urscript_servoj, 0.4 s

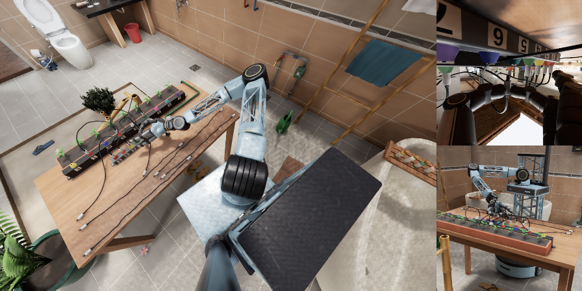R joints 54 85 63 127 -37 -24 -149, 700 224 97, 59 77 -23, -79 61 0, 6, tips 0 -18 158, 30 95 176, 0 11 158, -30 95 176. Torso joints 497. Base. Camera -7 163 831, 39 -30 -87, -61 -79 0
servoj([0.9393, 1.4913, 1.1012, 2.2139, -0.6396, -0.4143, -2.6079])
rq_move(245)
set_thumb([0.000, -0.018, 0.158])
set_index([0.030, 0.095, 0.176])
set_middle([0.000, 0.011, 0.158])
set_ring([-0.030, 0.095, 0.176])
set_torso([0.497])
set_base([0.000, 0.000, 0.0000])

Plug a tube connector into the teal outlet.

servoj([0.9369, 1.4906, 1.0960, 2.2122, -0.6396, -0.4150, -2.6076])
rq_move(255)
set_thumb([0.000, 0.005, 0.141])
set_middle([0.000, -0.022, 0.132])
set_base([0.000, 0.000, 0.0003])
